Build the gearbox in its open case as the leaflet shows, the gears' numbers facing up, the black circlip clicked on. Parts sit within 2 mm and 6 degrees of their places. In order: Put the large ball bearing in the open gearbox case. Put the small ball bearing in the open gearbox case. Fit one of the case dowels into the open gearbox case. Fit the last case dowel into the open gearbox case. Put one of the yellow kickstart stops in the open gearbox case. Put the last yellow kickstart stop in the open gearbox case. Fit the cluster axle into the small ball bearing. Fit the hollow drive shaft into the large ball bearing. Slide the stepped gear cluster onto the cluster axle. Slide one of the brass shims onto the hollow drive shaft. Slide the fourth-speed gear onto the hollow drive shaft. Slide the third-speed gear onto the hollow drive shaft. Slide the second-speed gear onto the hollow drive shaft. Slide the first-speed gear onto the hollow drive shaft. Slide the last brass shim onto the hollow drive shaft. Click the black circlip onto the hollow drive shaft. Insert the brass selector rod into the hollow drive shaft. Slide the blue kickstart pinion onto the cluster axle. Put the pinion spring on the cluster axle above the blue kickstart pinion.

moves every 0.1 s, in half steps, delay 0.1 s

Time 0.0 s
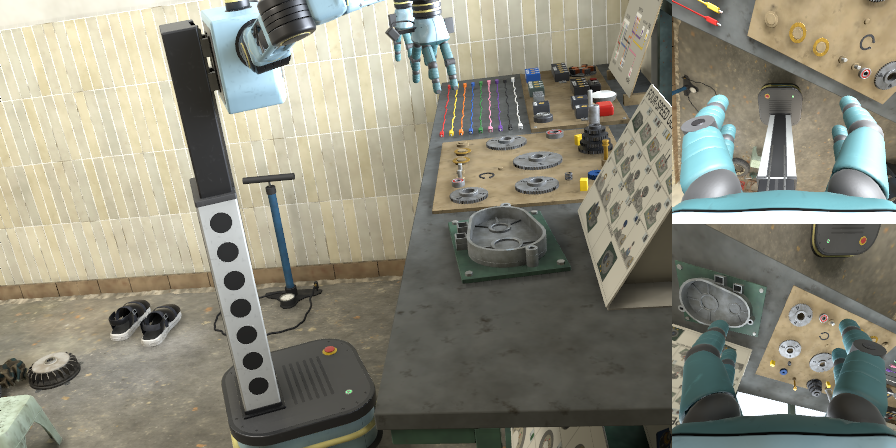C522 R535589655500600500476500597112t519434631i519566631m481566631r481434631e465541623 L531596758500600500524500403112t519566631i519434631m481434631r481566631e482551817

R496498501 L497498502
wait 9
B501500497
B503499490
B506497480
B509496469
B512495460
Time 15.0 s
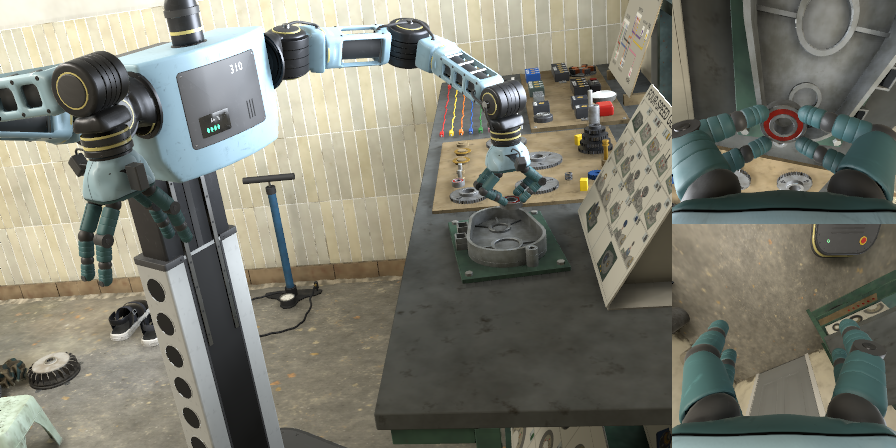C522 R418589475500600500562500579112t519434631i519566631m481566631r481434631e350541511 L561651612500600500400500492024t519520609i519479609m481480609r481520609e525572676

L458522379497524500500
L467540410498518501500
L478550444
L489538476
L495522494499502498500
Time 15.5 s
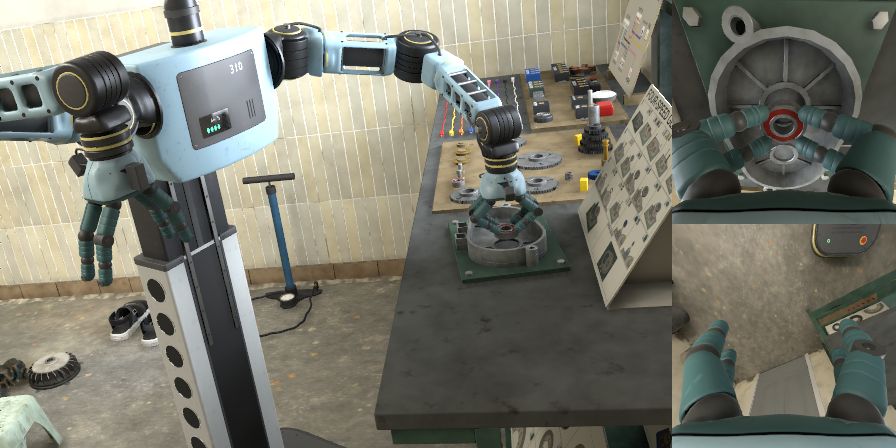C522 R418589475500600500562500579112t519434631i519566631m481566631r481434631e350541511 L555658595499600500400499503024t519520609i519479609m481480609r481520609e526577661

hold
hold
hold
hold
hold
hold
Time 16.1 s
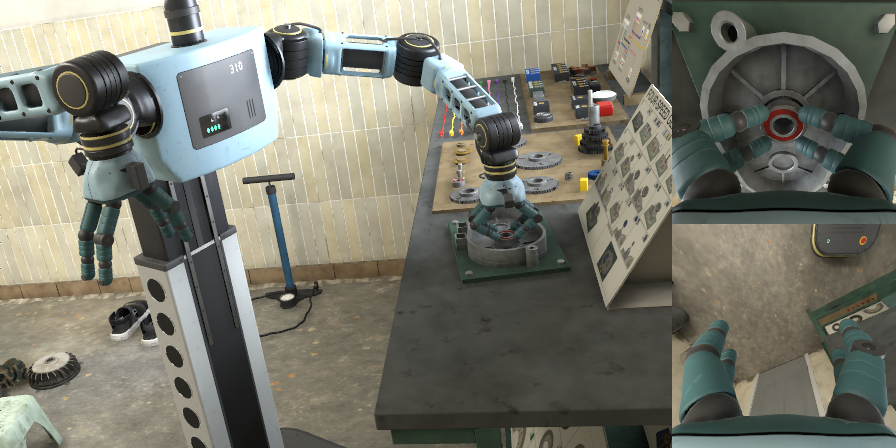C522 R418589475500600500562500579112t519434631i519566631m481566631r481434631e350541511 L555659594500600500400500504024t519520609i519479609m481480609r481520609e526578661

hold
L501498504
hold
L500498503
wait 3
L497500500
L497504500
L498508501
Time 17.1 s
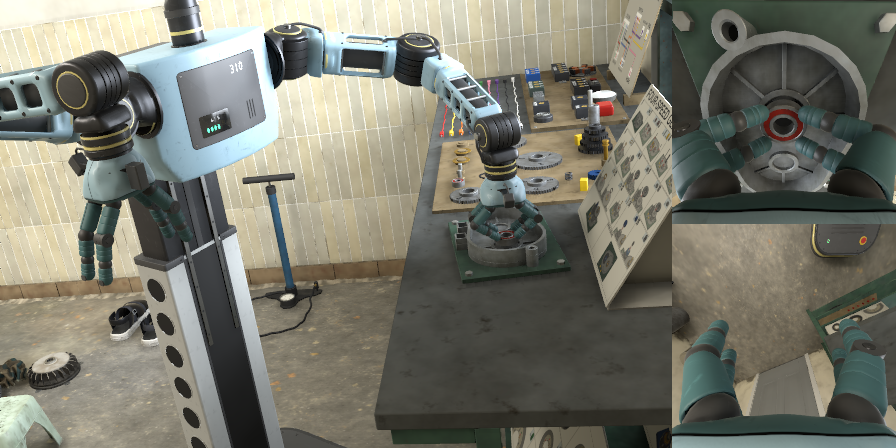C522 R418589476500600500562500579112t519434631i519566631m481566631r481434631e350541511 L555659594500600500400500504024t519520609i519479609m481480609r481520609e526578661

L498512501
L497512502
L497508502
L500504503
hold
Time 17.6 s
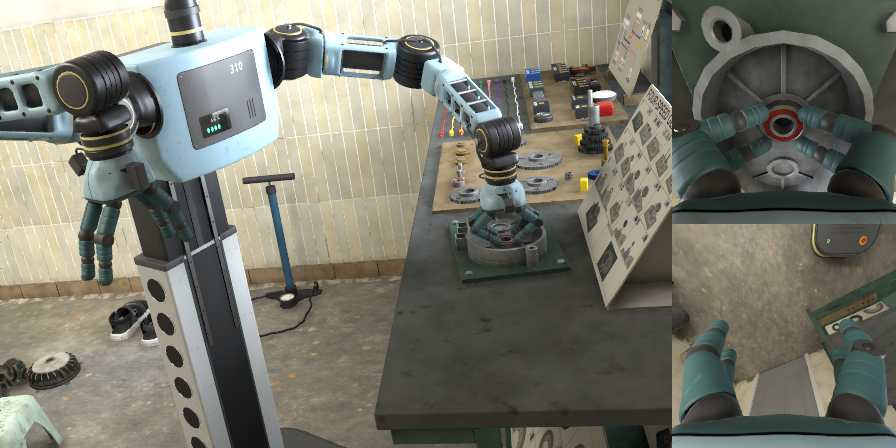C522 R418589475500600500562500579112t519434631i519566631m481566631r481434631e350541511 L555662594500600500400500504024t519520609i519479609m481480609r481520609e526579660

hold
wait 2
Lt500496498i500507496m500507496r500494497
Lt500499500i500499500m500499500r500499500
Lt500502500i500498500m500498500r500502500
Lt500504500i500496500m500496500r500504500
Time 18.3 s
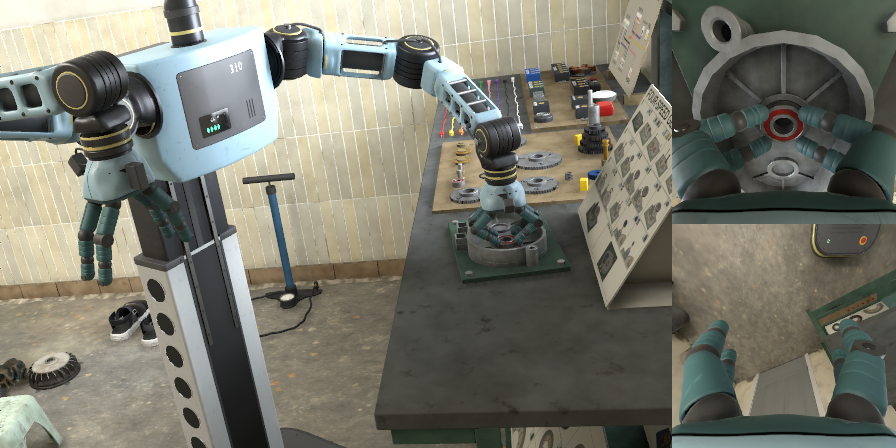C522 R418589475500600500562500579112t519434631i519566631m481566631r481434631e350541511 L555662594500600500400500504025t519520609i519479609m481479609r481520609e526579660

Lt500505500m500496500r500505500
hold
hold
Lt500501501
L498484504m500499501
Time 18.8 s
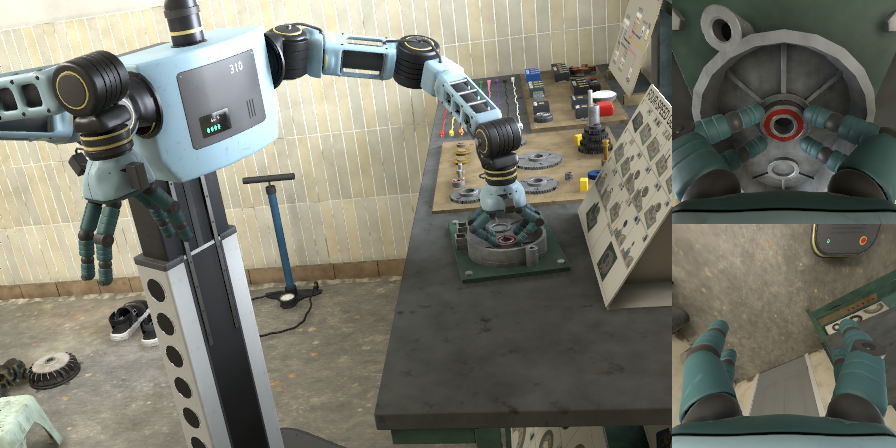C522 R418589476500600500562500579112t519434631i519566631m481566631r481434631e350541511 L555662594500600500400500504033t519525609i519475609m481475609r481525609e526579660

L497458510r500500501e504478515
L495440534e503466543
L493440573e497462578
L488458610
L486480634
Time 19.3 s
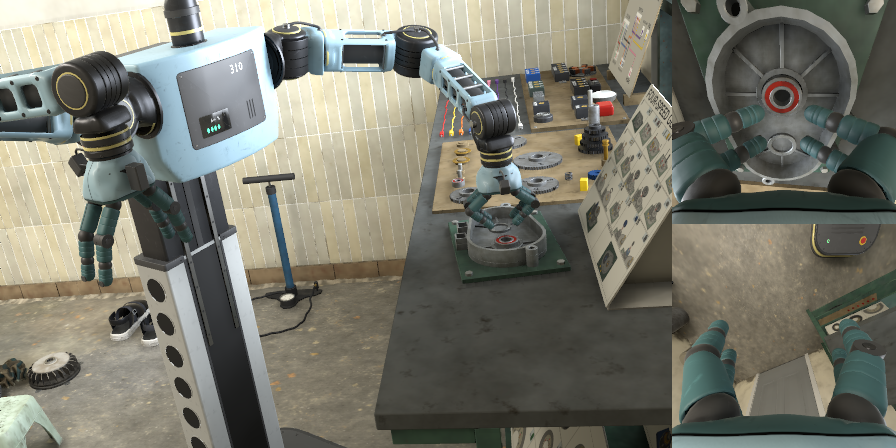C522 R418589475500600500562500579112t519434631i519566631m481566631r481434631e350541511 L554652603501600499400501504034t519525610i519475609m481475610r481525610e526573671

L485498645
L484510648
L484514648
L485516649
L485514649
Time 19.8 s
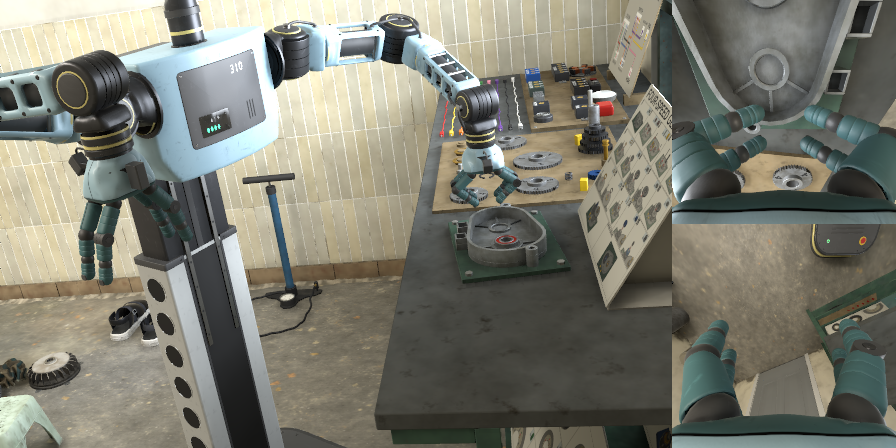C522 R418589476500600500562500579112t519434631i519566631m481566631r481434631e350541511 L552654633501600499400501504034t519525610i519475609m481475610r481525610e516570695

L484514648
L484512648
L484512648
L484514648
L484514648
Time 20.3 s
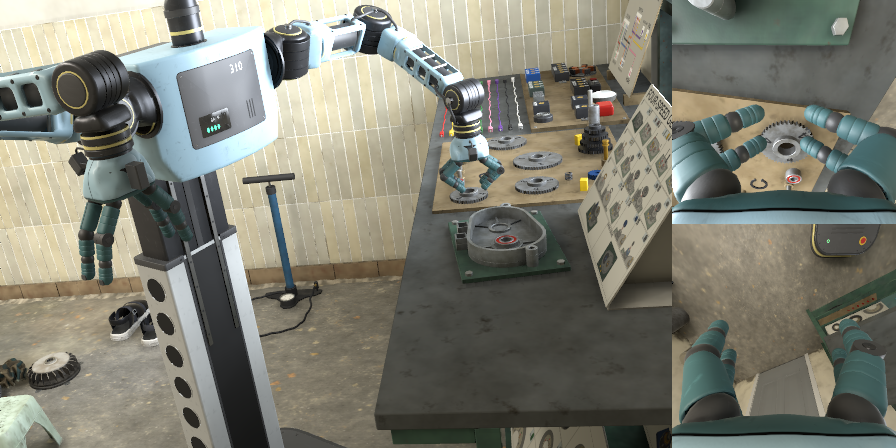C522 R418589476500600500562500579112t519434631i519566631m481566631r481434631e350541511 L549656663500600499400500504034t519525610i519475609m481475610r481525610e502565712

L486514646e435480544
L485512645e439486539
L486512631
L487510608
L491508577
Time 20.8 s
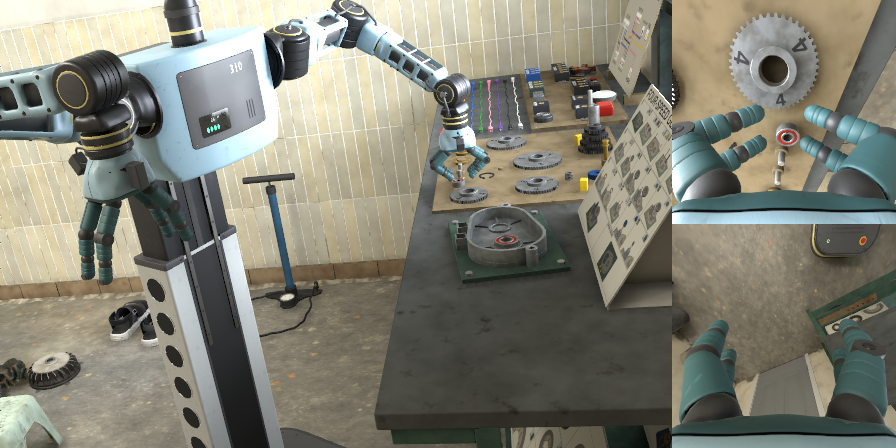C522 R418589476500600500562500579112t519434631i519566631m481566631r481434631e350541511 L546659691500600499400500504034t519525610i519475609m481475610r481525610e489561719

L495502544
L496500518
hold
hold
hold
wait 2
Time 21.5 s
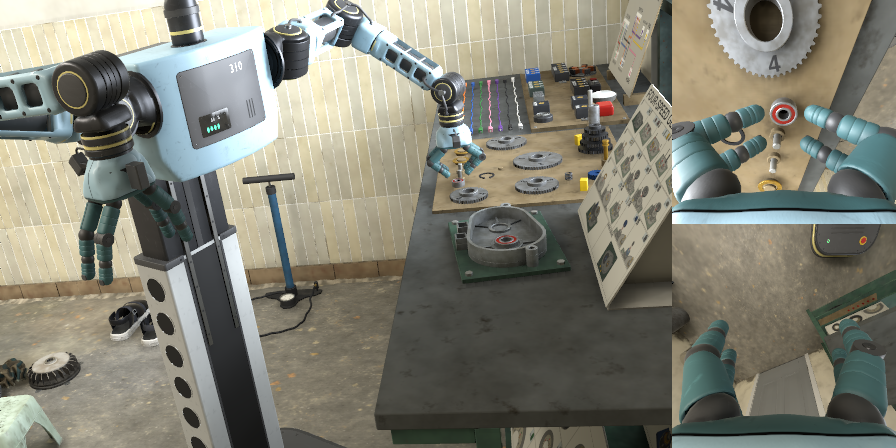C522 R418589476500600500562500579112t519434631i519566631m481566631r481434631e350541511 L546660696500600500400500504034t519525610i519475609m481475610r481525610e488560720

hold
L497500500
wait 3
L500510500t500496499i500505500m500504499r500497499
L500522500
L500528500t500496499i500505500m500504499r500496499
L499528498t500499499i500501499m500502499r500498499
L497520500t500496498i500505497m500506497r500494497
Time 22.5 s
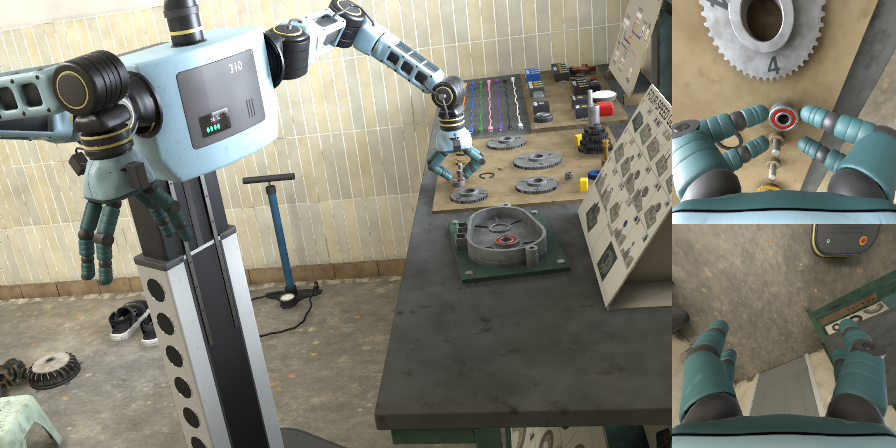C522 R418589476500600500562500579112t519434631i519566631m481566631r481434631e350541511 L546663696500600500400500504025t519521609i519480609m481478609r481522609e490561719

L497514500t500499500i500502499m500502499r500498499
Lt500496498i500507497m500506497r500494497
Lt500500501i500501501m500501501r500499501
L498500501t500497499i500504499m500505499r500495499
Lt500500501i500497502m500498502r500502502
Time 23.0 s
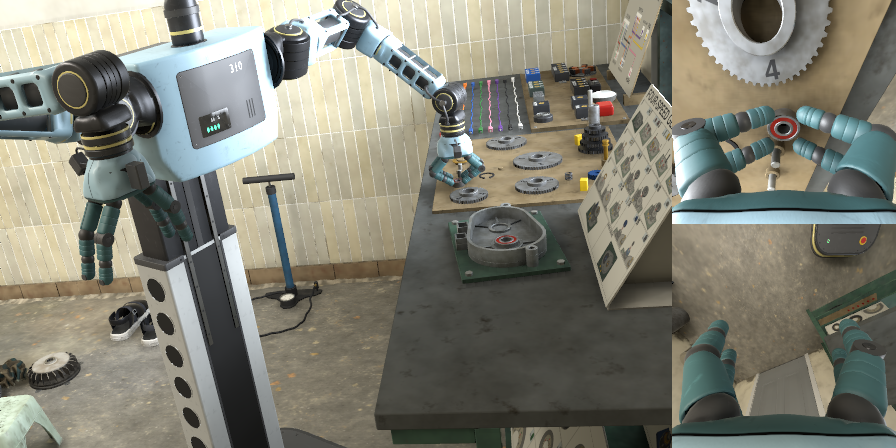C522 R418589476500600500562500579112t519434631i519566631m481566631r481434631e350541511 L546666696500600500400500504017t519518608i519485607m481484607r481516607e491562718

Lt500500501
Lr500503502
Lt500496501i500504501m500504501r500496501
Li500504501
Lt500495500i500505500r500495500
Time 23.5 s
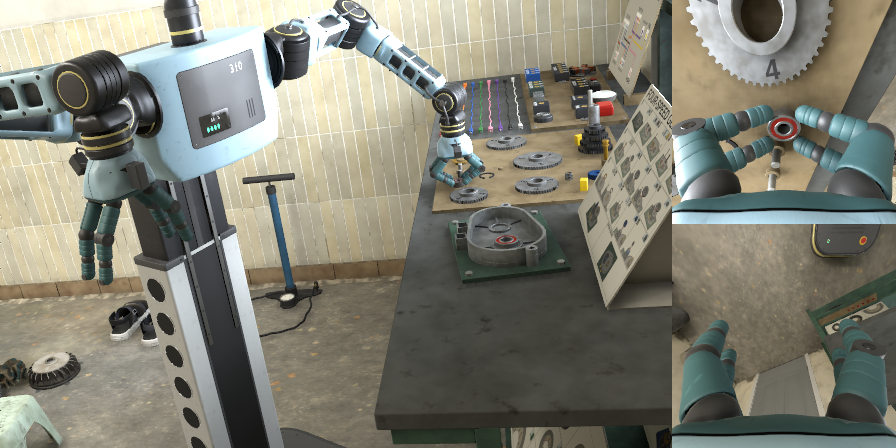C522 R418589476500600500562500579112t519434631i519566631m481566631r481434631e350541511 L546666696500600500400500504014t519515609i519485609m481485609r481515609e491562718

Lt500495500i500505500m500505500r500495500
Lt500495500i500505500m500505500r500495500
Lt500495500i500505500m500505500r500495500
Lt500495500i500505500m500505500r500495500
Lt500495500i500505500m500505500r500495500
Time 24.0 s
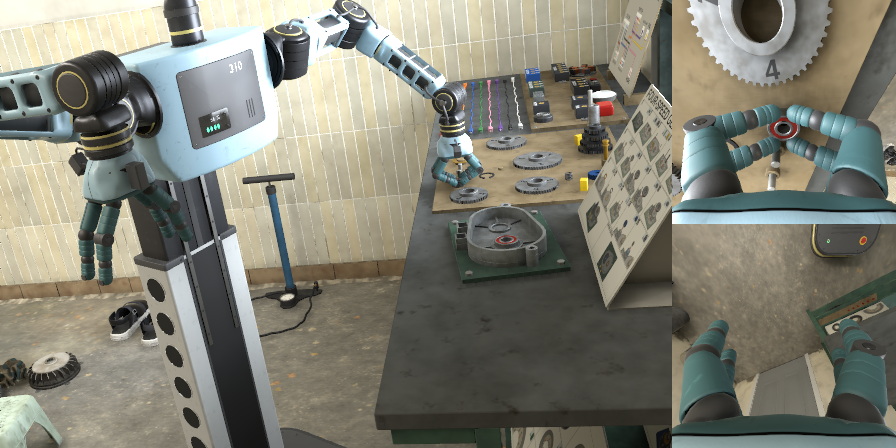C522 R418589476500600500562500579112t519434631i519566631m481566631r481434631e350541511 L546666696500600500400500504003t519509610i519490610m481489610r481510610e491562718

Lt500495499i500501499m500506499r500499499
Lt500498498i500502498m500502498r500498498
Lt500497497i500505496m500505496r500495496
Lt500495496i500507495m500507494r500493495
Lt500494495i500508494m500508493r500492494
Lm500508494
L498500501
L498494501
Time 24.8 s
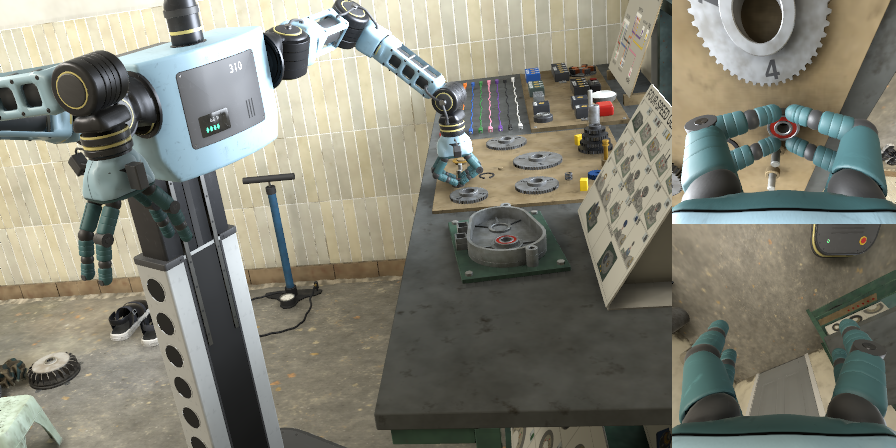C522 R418589476500600500562500579112t519434631i519566631m481566631r481434631e350541511 L546665696500600500400500504002t519509610i519490610m481489610r481510610e491562718

L500482497
L502462489
L504448462
L507446427
L511452396
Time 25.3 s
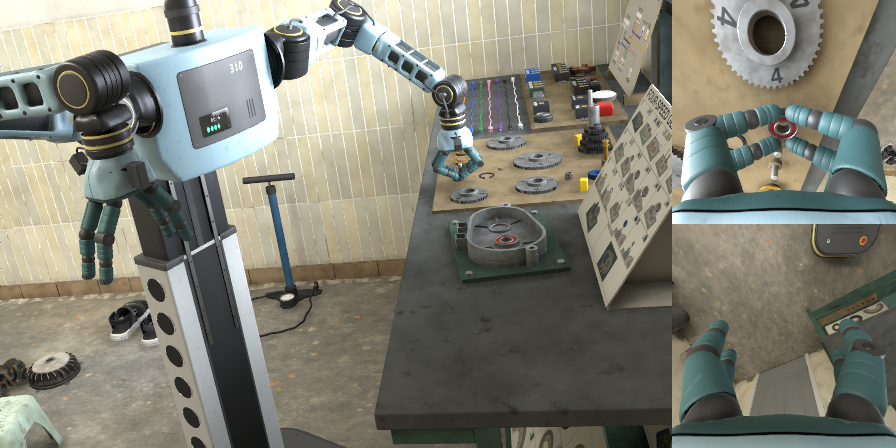C522 R418589476500600500562500579112t519434631i519566631m481566631r481434631e350541511 L546659691500600500400500504002t519509610i519490610m481489610r481510610e490560719

L514464374
L516474365
L516480362
L515482361500500500500
L516482359
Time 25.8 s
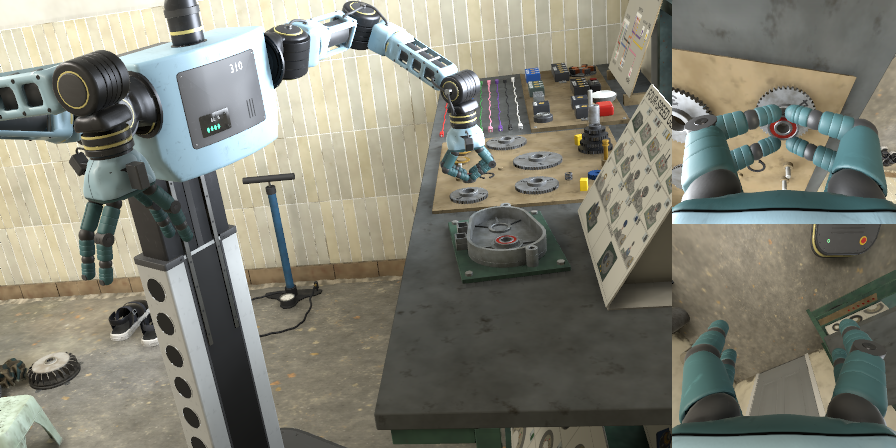C522 R418589476500600500562500579112t519434631i519566631m481566631r481434631e350541511 L550653664500600500400500504002t519509610i519490610m481489610r481510610e501564712

L516480359
L516482359
L516482359e570520414
L515482361e567512406
L514494366e561512401
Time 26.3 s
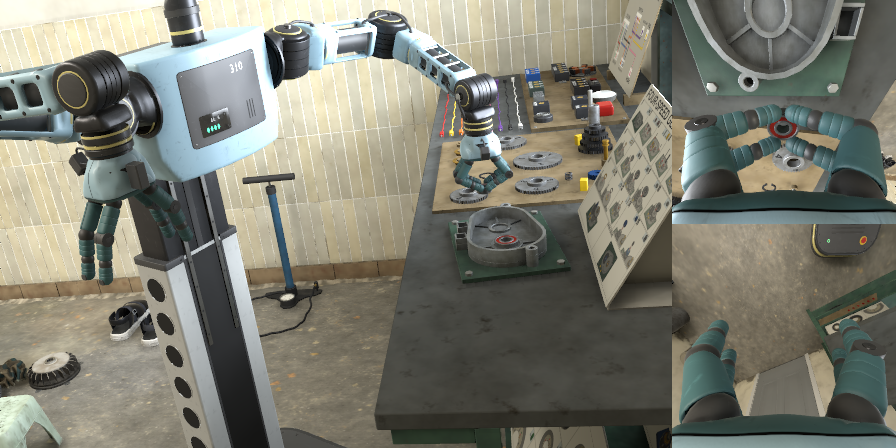C522 R418589476500600500562500579112t519434631i519566631m481566631r481434631e350541511 L554650634499600500400499504002t519509610i519490610m481489610r481510610e516569696

L514518376e551524398
L511542402e538530408
L504558439e524530432
L501552472
L500534493
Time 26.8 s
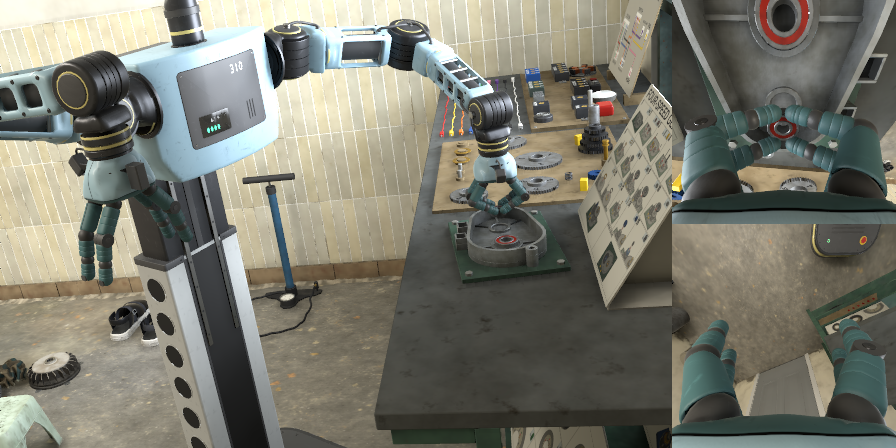C522 R418589475500600500562500579112t519434631i519566631m481566631r481434631e350541511 L556657616499600501400499504002t519509610i519490610m481489610r481510610e524574679

L498516501
hold
hold
hold
hold
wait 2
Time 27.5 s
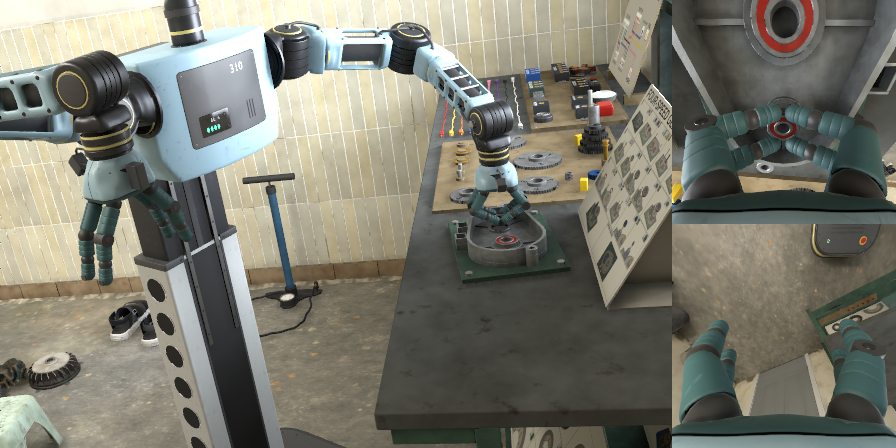C522 R418589476500600500562500579112t519434631i519566631m481566631r481434631e350541511 L556659616500600500400500504002t519509610i519490610m481489610r481510610e524574679

L500498503
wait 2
L498502501
L497506502
L497510502
L498512501
L498514501
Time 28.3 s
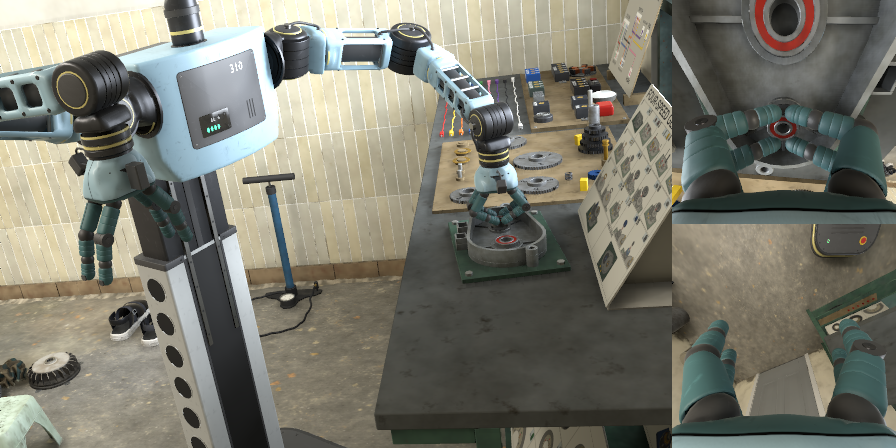C522 R418589476500600500562500579112t519434631i519566631m481566631r481434631e350541511 L556660616500600500400500504002t519509610i519490610m481489610r481510610e524575678

L498514501
hold
hold
hold
Lt500495496i500508495r500492495
Lt500498497i500505496m500505495r500496496
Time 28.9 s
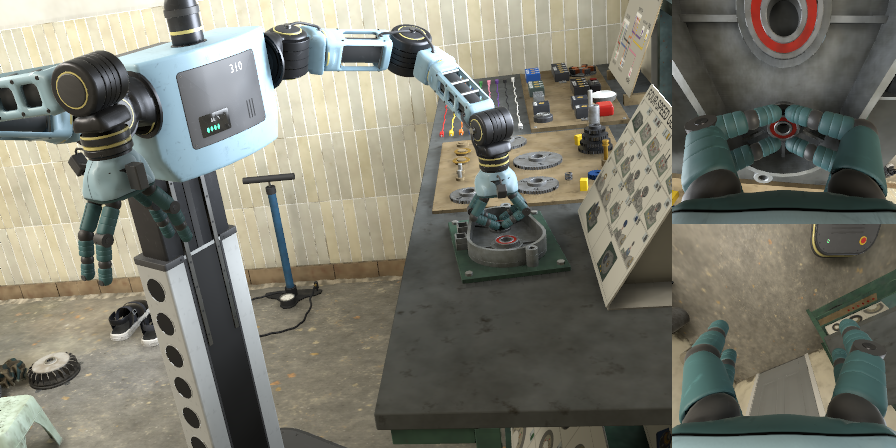C522 R418589476500600500562500579112t519434631i519566631m481566631r481434631e350541511 L556662615500600500400500504002t519509610i519490610m481489610r481510610e524576678

Lt500504498i500498498m500499497r500502498
Lt500507500i500494500m500495499r500506500
Lt500508500i500493500m500494500r500507500
Lt500506501i500493501m500494501r500506501
L498500501t500502500i500497500m500497500r500503500
Lm500499500
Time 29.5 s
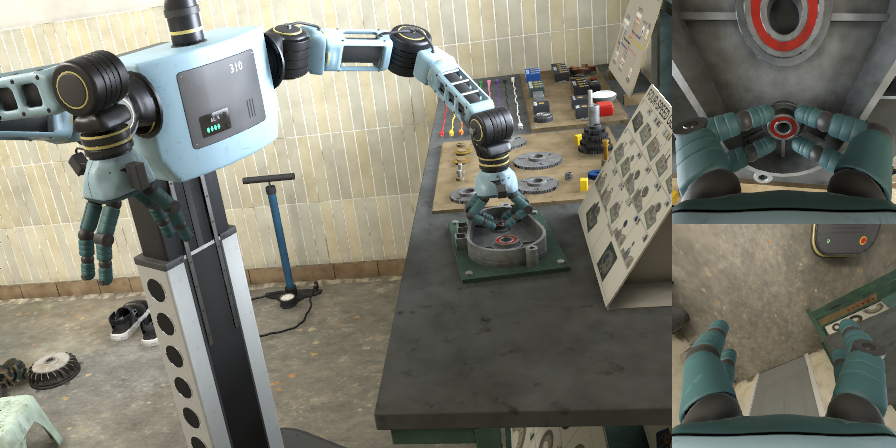C522 R418589476500600500562500579112t519434631i519566631m481566631r481434631e350541511 L556662616500600500400500504018t519517609i519483609m481483609r481517609e524576678

L498498501
L498482501
L498464501
L498444501
L498432501
L498434501
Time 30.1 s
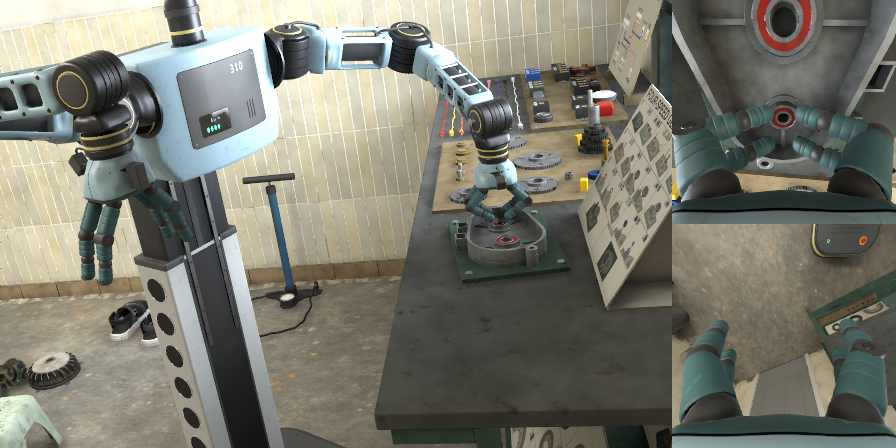C522 R418589476500600500562500579112t519434631i519566631m481566631r481434631e350541511 L556655616500600500400500504018t519517609i519483609m481483609r481517609e523573680

L500448503
L498468501
hold
L498494501
hold
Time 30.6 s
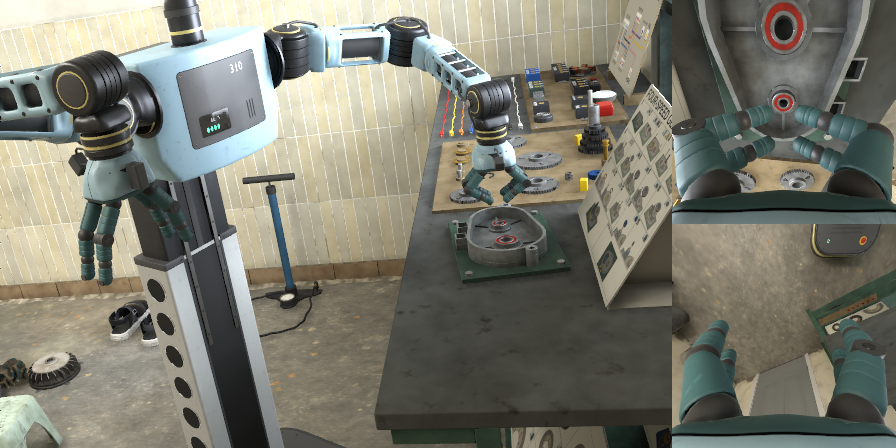C522 R418589476500600500562500579112t519434631i519566631m481566631r481434631e350541511 L556648616500600500400500504018t519517609i519483609m481483609r481517609e523571682

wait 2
Lt500505507i500495507m500495507r500505507
Lt500519519i500480519m500480519r500520519
Lt500536522i500462522m500462522r500538522
Lt500540513i500461515m500461515r500539515
Lt500527504i500469505m500468505r500531505
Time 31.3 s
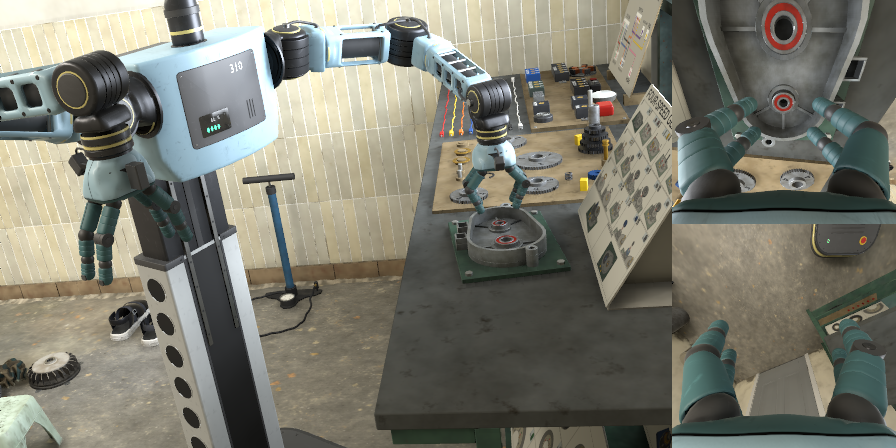C522 R418589476500600500562500579112t519434631i519566631m481566631r481434631e350541511 L556648616500600500400500504084t518551632i519451631m481451632r481549632e523571681

Lt500513499
L500498503t500506499i500492499m500492499r500508499
hold
L499498506500498500500t500496500i500506500m500505500r500495500
L496500528500492500500t500487500i500512500m500512500r500488500
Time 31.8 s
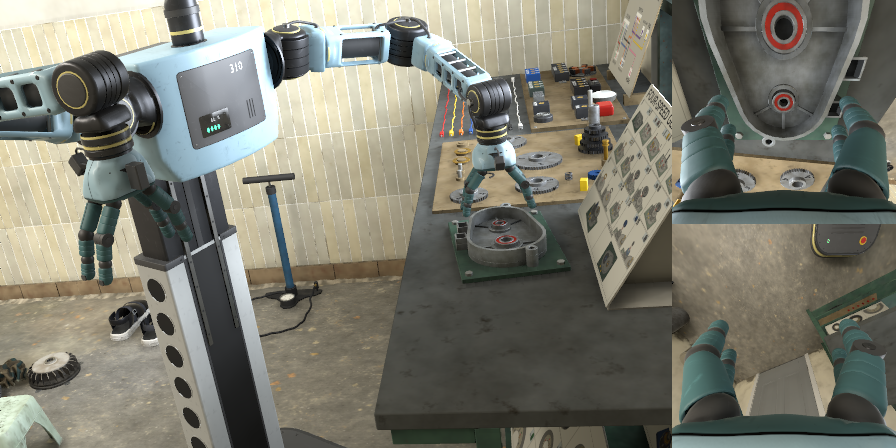C522 R418589476500600500562500579112t519434631i519566631m481566631r481434631e350541511 L556648616500600500400500504112t518565631i519435631m481435631r481565632e523571682

L491500557500484500500i500512500
L487500592500474500500t500489499i500511499m500510499r500490499
L484502621500466500500t500488500i500511500m500510500r500490500
L483502636500462500500t500487500i500511500m500511500r500489500
L482502642500460500500t500487500i500512500m500511500r500489500
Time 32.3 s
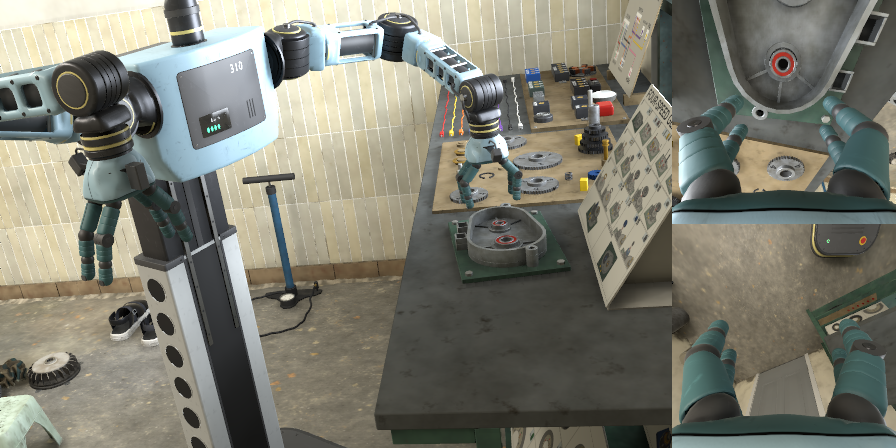C522 R418589476500600500562500579112t519434631i519566631m481566631r481434631e350541511 L554648634500600500401500486074t519544631i519453631m481452632r481548632e516569696

L482502642501460502500t500488500i500511500m500511500r500489500
L481502643501460502500t500488500i500511500m500511500r500489500
L481502643501460502500t500488500i500512500m500511500r500489500
L481502643500460500500t500488500i500512500m500512500r500489500
L481502643500460500500t500493500i500512500m500512500r500488500e422480557
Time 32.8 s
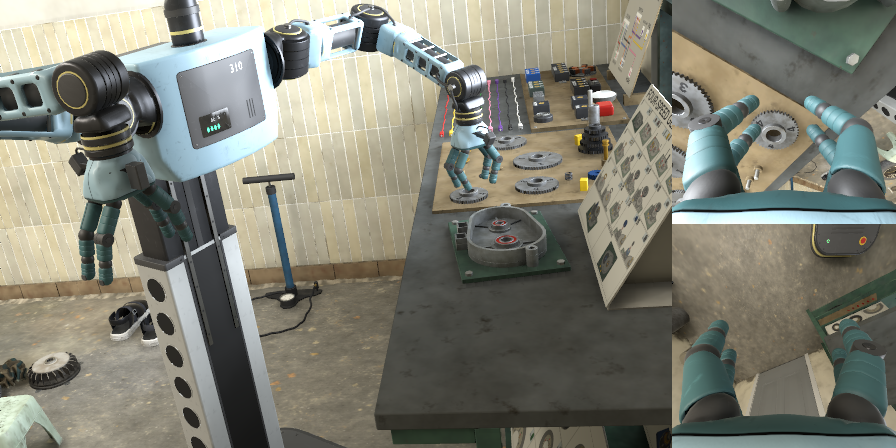C522 R418589476500600500562500579112t519434631i519566631m481566631r481434631e350541511 L550649663500600500409500458039t519525631i519470631m481468632r481532632e500563713

L481502643500460500500t500495500i500511500m500513500r500487500e424484548
L481502643501460502500t500497500i500506499m500506499r500494499
L481502643501460502500i500504499m500506499r500494499
L481504640501460502500t500496499i500506498m500506498r500494498
L482506635502462499500t500499500i500501500m500502500r500497500
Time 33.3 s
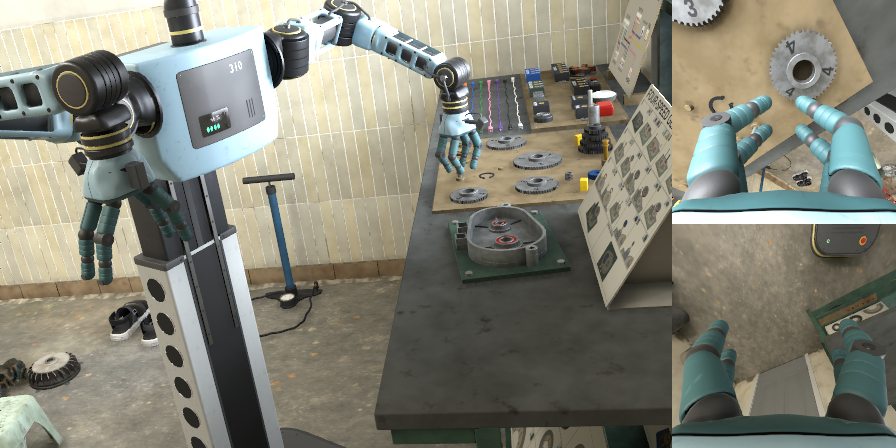C522 R418589476500600500562500579112t519434631i519566631m481566631r481434631e350541511 L547650692500600499425499434022t519519631i519481630m481480631r481520631e485560721

L485514612502468499500t500497499i500504499m500504499r500496499
L487520582502478499500t500501501i500499501m500499501r500501501
L492518549500486500500e488504504
L495510524i500498501
Lt500501500
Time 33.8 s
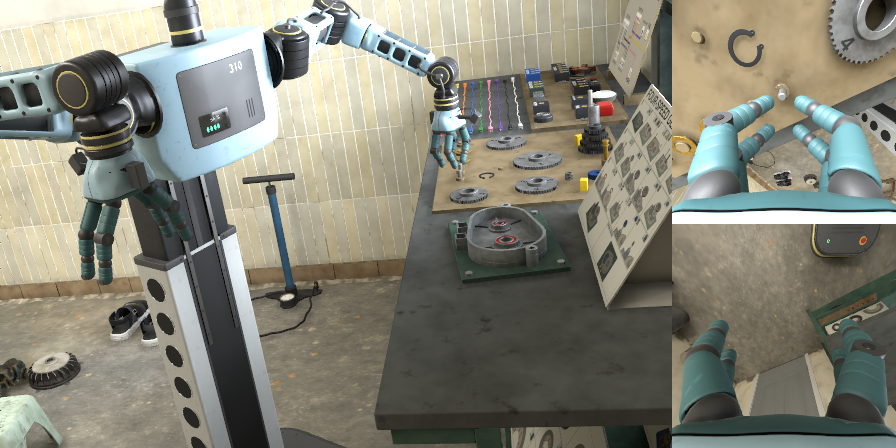C522 R418589476500600500562500579112t519434631i519566631m481566631r481434631e350541511 L545653708500600499436499423021t519519631i519482631m481481631r481519631e480559723

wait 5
L499500498
hold
hold
hold
L497510500
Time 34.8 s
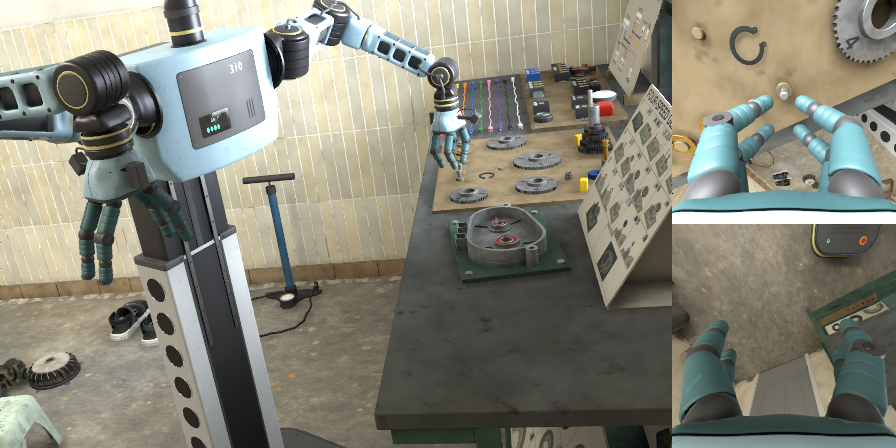C522 R418589476500600500562500579112t519434631i519566631m481566631r481434631e350541511 L545653708500600500437500423022t519519631i519481631m481481631r481519631e480559723

L497522500
L497528500
L498528501
L498520501
L498514501
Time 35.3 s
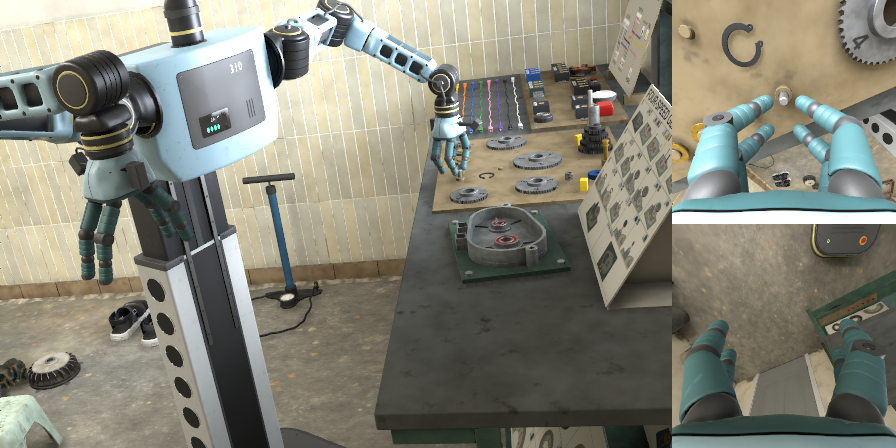C522 R418589476500600500562500579112t519434631i519566631m481566631r481434631e350541511 L545658708500600500437500423022t519519631i519481631m481481631r481519631e483560722

hold
hold
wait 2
Lt500495500i500505500m500505500r500495500
hold
Lt500495500i500505500m500506500r500494500
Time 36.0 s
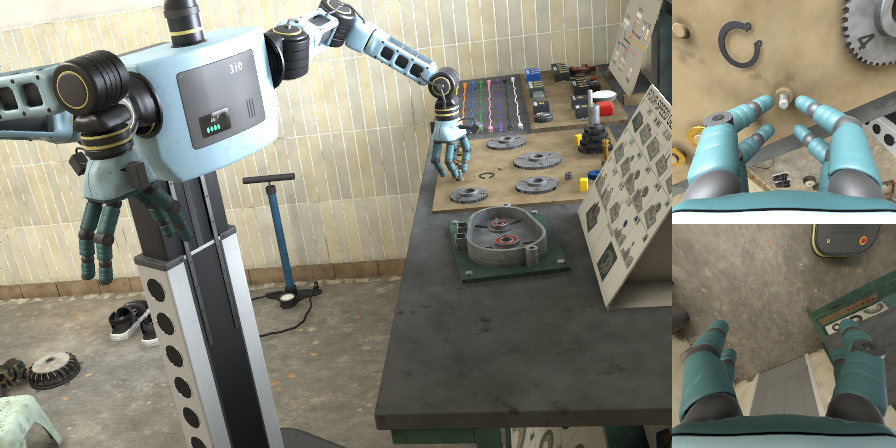C522 R418589476500600500562500579112t519434631i519566631m481566631r481434631e350541511 L545659708500600500436500423018t519517631i519483631m481483631r481517631e483560722

Lt500495500i500505500m500506500r500494500
Lt500495500i500505500m500505500r500495500
Lt500495500i500505500m500506500r500494500
Lt500499500i500501500m500506500r500494500
Lm500506500r500494500
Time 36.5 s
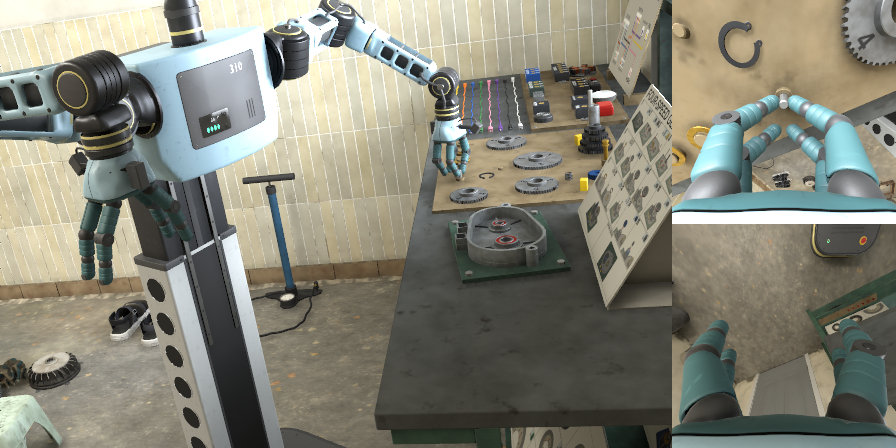C522 R418589476500600500562500579112t519434631i519566631m481566631r481434631e350541511 L545659708500600500437500423007t519511632i519488632m481491631r481509631e483560722

Lt500496498i500506497m500503498r500497498
L498500501t500492497i500511496m500507496r500493496
Lt500489495i500515493m500512493r500488493
Lt500490496m500511494r500489494
L499484498
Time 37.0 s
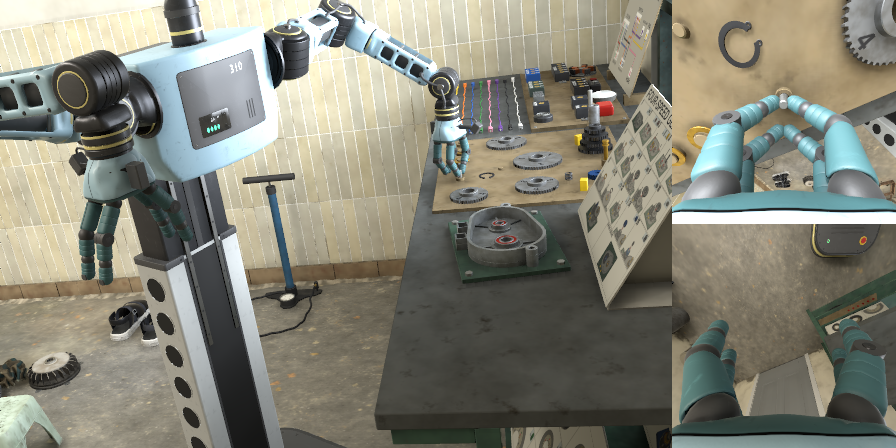C522 R418589476500600500562500579112t519434631i519566631m481566631r481434631e350541511 L545659708500600500437500423005t519510631i519489631m481494630r481506630e483560722

L498458494502502499500
L501438472
L506428438500506500500e490492503
L510438404500508500500e512502496
L515458378500510500500e536512488
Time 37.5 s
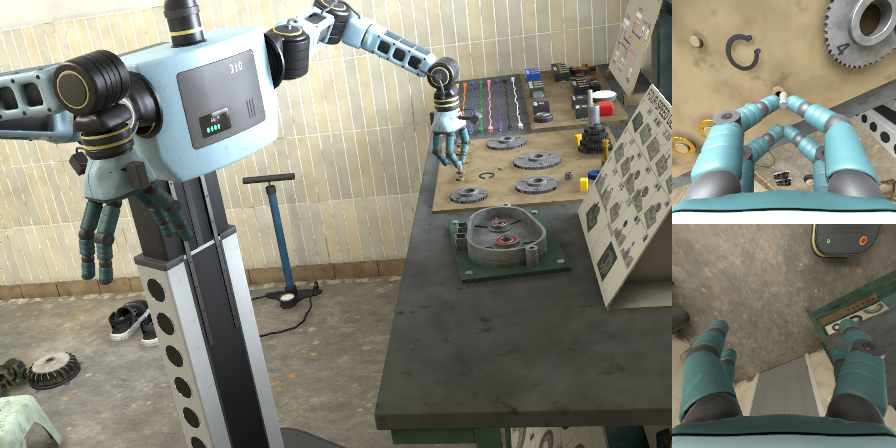C522 R418589476500600500562500579112t519434631i519566631m481566631r481434631e350541511 L545649702500600500435500424005t519510631i519489631m481494630r481506630e481558722

L516476365501512502500
L519486360500512500500
L518488358498514501500
L517490357497512500500
L515490358498512501500
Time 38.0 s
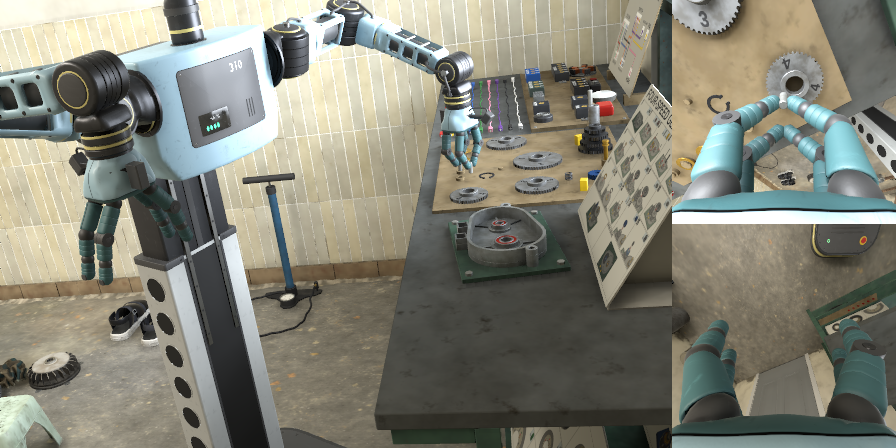C522 R418589476500600500562500579112t519434631i519566631m481566631r481434631e350540510 L549645674500600501429500430005t519510631i519489631m481494630r481506630e495561716

L515490358499512498500
L515488358500512500500
L515488358499514498500
L515488358499514498500
L515490358499512498500
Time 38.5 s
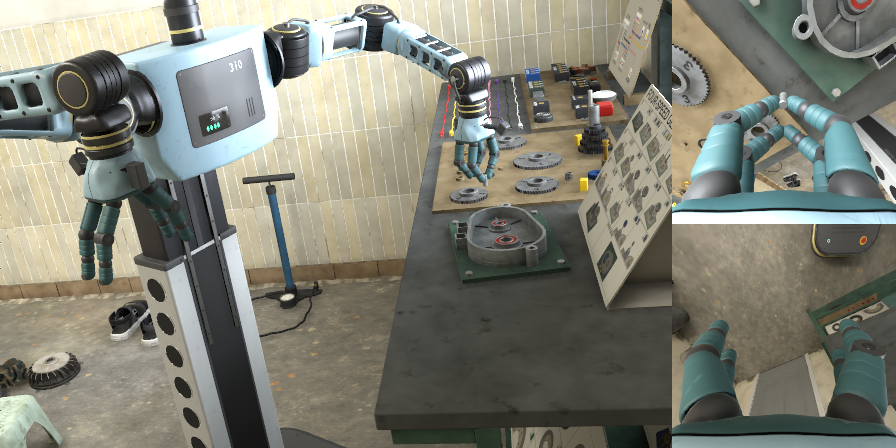C522 R418589476500600500562500579112t519434631i519566631m481566631r481434631e350540511 L553643645500600501423500437005t519510631i519489631m481494630r481506630e511566702

L515490358497512500500
L515490358497512500500
L515488358499512498500
L515488358499512498500
L515488358499514498500
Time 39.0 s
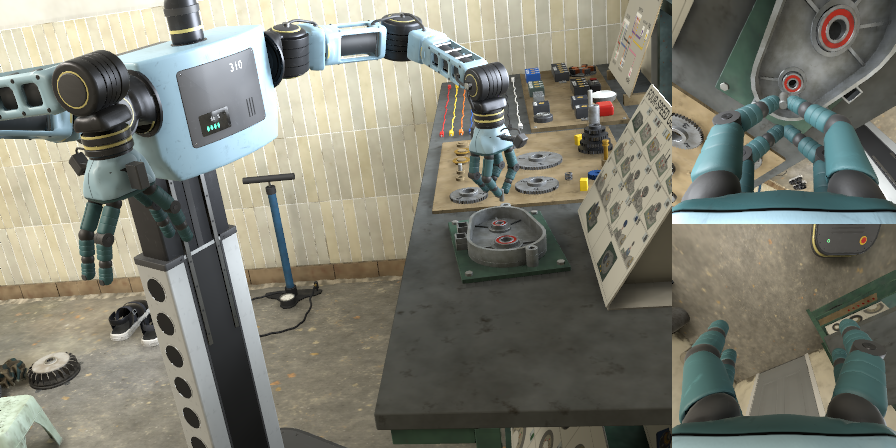C522 R418589476500600500562500579112t519434631i519566631m481566631r481434631e350540511 L557641616499600501418500443005t519510631i519489631m481494630r481506630e524570680

L516490359499514498500
L516496362499512498500e517504361
L515510368499512498500
L512528390499510498500
L509544426
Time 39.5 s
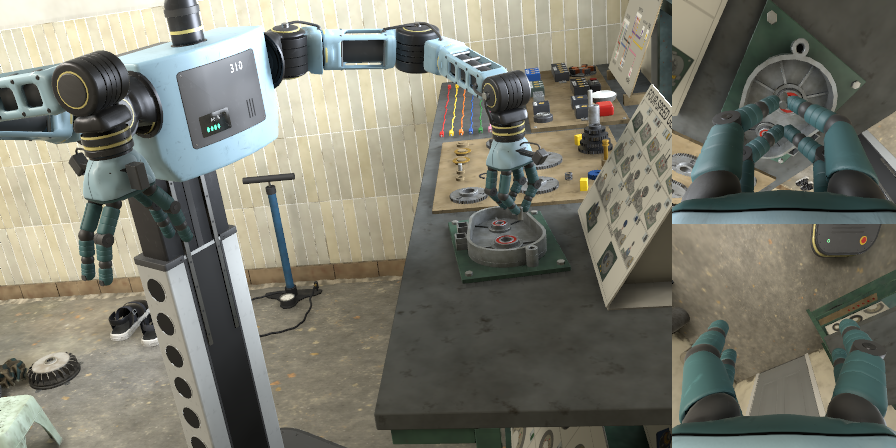C522 R418589475500600500562500579112t519434631i519566631m481566631r481434631e350541511 L560641587499600501413500451005t519510631i519489631m481494630r481506630e527572652

L504544462498504497500
L502530486
hold
hold
hold
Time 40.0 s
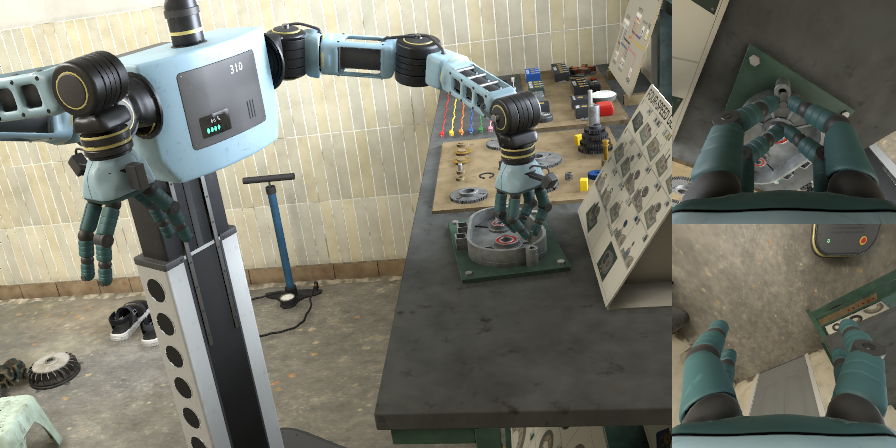C522 R418589476500600500562500579112t519434631i519566631m481566631r481434631e350541511 L561647579500600500412500453005t519510631i519489631m481494630r481506630e526575645

hold
hold
hold
L501500504
L500500507
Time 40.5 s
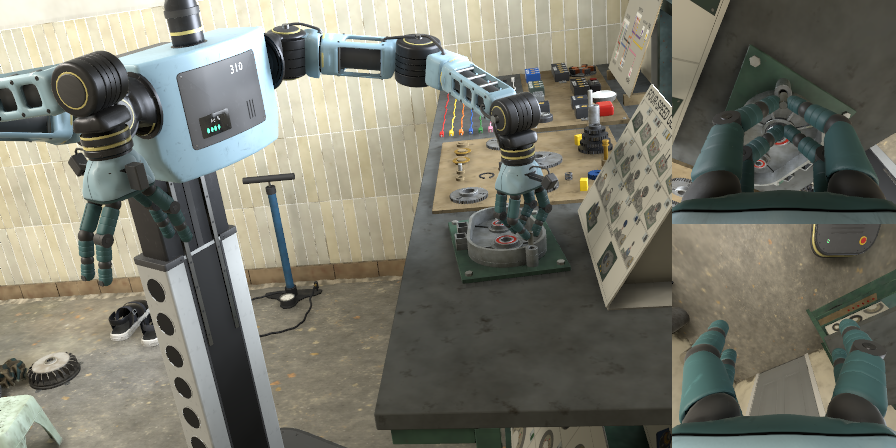C522 R418589475500600500562500579112t519434631i519566631m481566631r481434631e350541511 L561648579500600500412500453005t519510631i519489631m481494630r481506630e526575645

hold
hold
L500498503
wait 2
L498502501
L498506501
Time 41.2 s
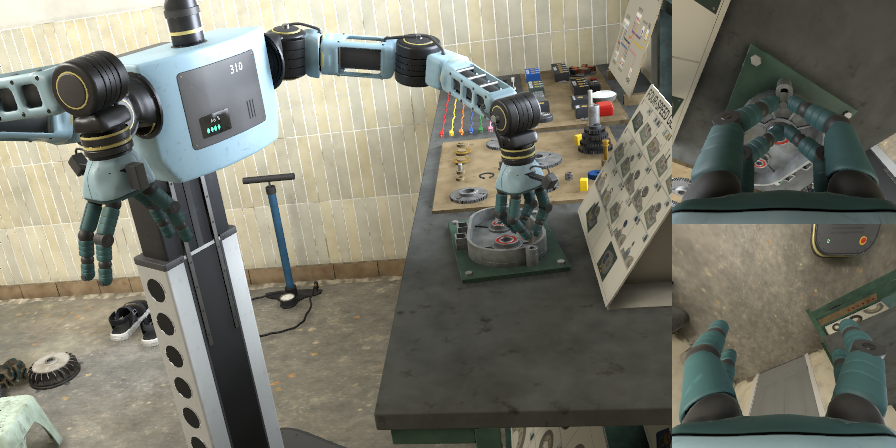C522 R418589475500600500562500579112t519434631i519566631m481566631r481434631e350541511 L561648579500600500412500453005t519510631i519489631m481494630r481506630e526575646

L498510501
L500512503
L500512503
L500514503
L500516503
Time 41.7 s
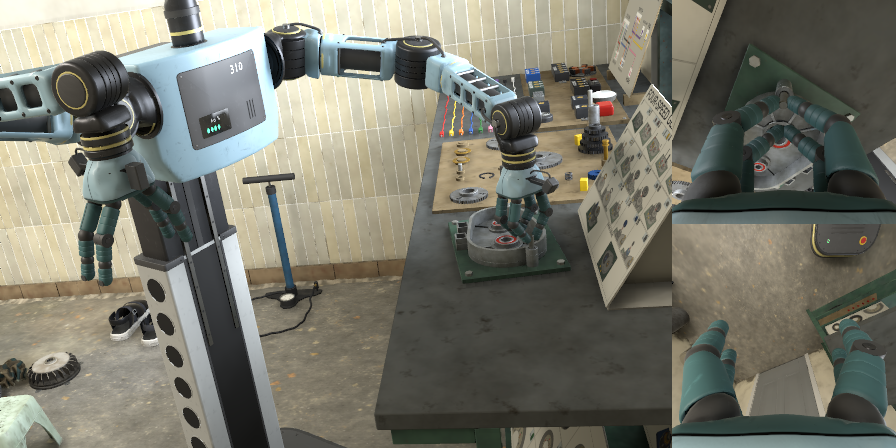C522 R418589475500600500562500579112t519434631i519566631m481566631r481434631e350541511 L561650579500600500412500453005t519510631i519489631m481494630r481506630e525576645

L500516503
hold
hold
hold
hold
